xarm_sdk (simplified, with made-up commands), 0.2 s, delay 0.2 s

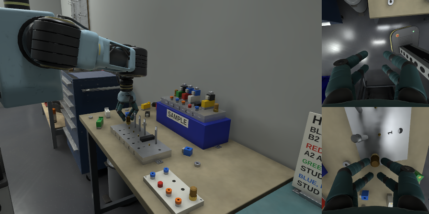R 469 109 913, 0 0 -100, -94 33 0, 22, tips 18 -19 131, 19 19 131, -19 11 128, -19 -12 128. L 246 451 1030, 0 0 -100, -25 -97 0, 32, tips 19 24 131, 19 -24 131, -19 -24 131, -19 24 131. Base. Camera -93 -752 1288, 64 71 -30, 74 -67 2
right.set_servo_cartesian([469.0, 108.9, 913.0, -179.9, 0.0, -109.2])
right.set_gripper_position(168)
right.move_thumb(18.2, -18.8, 131.2)
right.move_index(18.6, 19.5, 131.1)
right.move_middle(-18.6, 11.1, 128.0)
right.move_ring(-18.6, -12.0, 128.3)
left.set_servo_cartesian([246.2, 450.7, 1029.7, 180.0, 0.0, -14.6])
left.set_gripper_position(242)
left.move_thumb(18.5, 24.3, 131.2)
left.move_index(18.6, -23.7, 131.1)
left.move_middle(-18.6, -23.8, 131.2)
left.move_ring(-18.6, 23.8, 131.2)
base.move(0.0, 0.0, 0.0)

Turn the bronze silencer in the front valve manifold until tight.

right.set_servo_cartesian([450.5, 104.7, 913.4, -179.9, 0.0, -45.4])
right.set_gripper_position(170)
right.move_thumb(18.2, -18.1, 131.2)
right.move_middle(-18.6, 18.7, 131.2)
right.move_ring(-18.6, -18.6, 130.6)
left.set_servo_cartesian([246.3, 450.4, 1029.8, 180.0, 0.0, -14.6])
left.set_gripper_position(243)
left.move_thumb(18.5, 24.4, 131.1)
left.move_index(18.6, -23.5, 131.3)
left.move_middle(-18.6, -24.1, 131.2)
left.move_ring(-18.6, 24.1, 131.3)
base.move(0.0, -0.1, 0.0)
